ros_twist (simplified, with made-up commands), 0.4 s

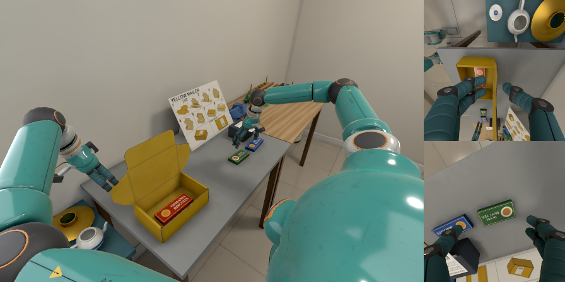R 516 -456 119, 16 -2 -99, 29 96 3, 110, tips 0 -64 145, 12 63 147, -12 63 147. L 622 164 235, 0 -34 -94, 100 0 0, 27, tips 0 23 145, 12 -22 147, -12 -22 146. Base. Camera 91 332 679, 53 -65 -54, -77 -64 2

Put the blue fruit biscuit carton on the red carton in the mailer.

right_twist: {linear: {x: 0.001, y: -0.215, z: -0.014}, angular: {x: -0.06, y: -0.05, z: 0.56}}
right_gripper: {position: 0.122}
right_thumb: {thumb_x: 0.000, thumb_y: -0.012, thumb_z: 0.000}
right_index: {index_x: 0.000, index_y: 0.013, index_z: 0.000}
right_middle: {middle_x: 0.000, middle_y: 0.010, middle_z: 0.000}
left_twist: {linear: {x: 0.000, y: 0.000, z: 0.000}, angular: {x: 0.00, y: 0.00, z: 0.00}}
left_gripper: {position: 0.027}
left_thumb: {thumb_x: 0.000, thumb_y: 0.000, thumb_z: 0.000}
left_index: {index_x: 0.000, index_y: 0.000, index_z: 0.000}
left_middle: {middle_x: 0.000, middle_y: 0.000, middle_z: 0.000}
cmd_vel: {linear: {x: 0.000, y: 0.000}, angular: {z: 0.000}}
